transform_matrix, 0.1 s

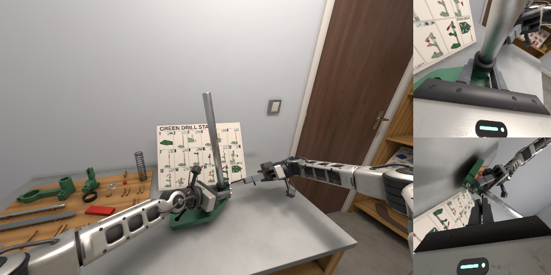R 441 -376 109, 27 95 -17, -70 31 65, 4. L 471 -286 73, 18 -93 -34, -97 -21 8, 37. Base. Head -27 21. Camera 124 -43 448, 83 -42 -35, -45 -89 0
right matrix: -0.668 -0.695 0.266 0.441 0.054 0.312 0.949 -0.376 -0.743 0.648 -0.171 0.109; gripper: 0.004
left matrix: 0.144 -0.974 0.175 0.471 -0.314 -0.213 -0.925 -0.286 0.939 0.078 -0.336 0.073; gripper: 0.037
base: 0.000 0.000 0.000
head: -0.469 0.361

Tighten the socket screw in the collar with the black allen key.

right matrix: -0.821 -0.502 0.271 0.439 0.136 0.290 0.947 -0.376 -0.555 0.814 -0.170 0.110; gripper: 0.000
left matrix: 0.142 -0.974 0.175 0.470 -0.307 -0.211 -0.928 -0.285 0.941 0.078 -0.329 0.076; gripper: 0.000
